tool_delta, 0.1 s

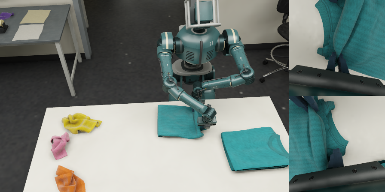R 329 1463 1151, -1 95 31, 100 1 3, 0. L 285 1453 1290, -1 100 0, -100 -1 -3, 10. Base. Camera 2281, -3 71 70, 100 4 0

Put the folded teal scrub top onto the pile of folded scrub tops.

R486499497500494500500 L500500501500500500496 B500500500
